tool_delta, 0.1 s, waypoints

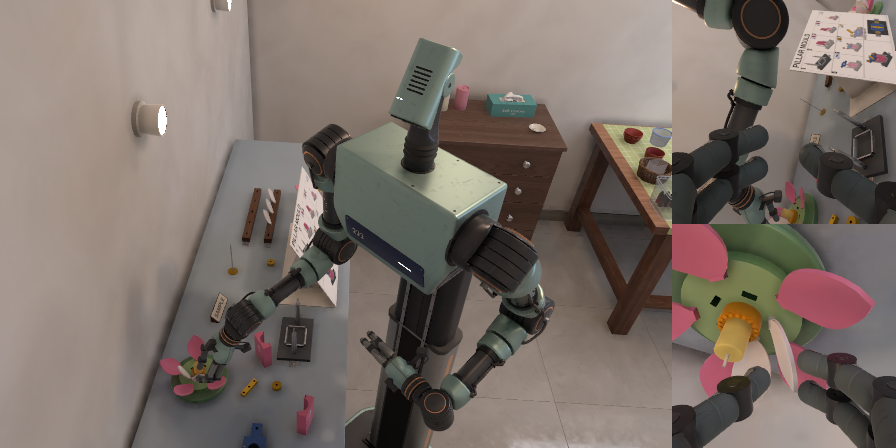R -298 1293 920, -52 85 -9, 37 13 -92, 18, tips 0 -18 146, 12 17 146, -12 17 146. L 140 1095 875, -56 8 82, 43 88 21, 20, tips 0 19 145, 12 -18 147, -12 -18 146. Base. Camera 2192, 3 64 77, 100 -5 0

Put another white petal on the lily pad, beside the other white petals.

R509487453488503481499t500500499i500500500m500500500 L500500500500500500501t500499500i500500500m500500500 B500500500
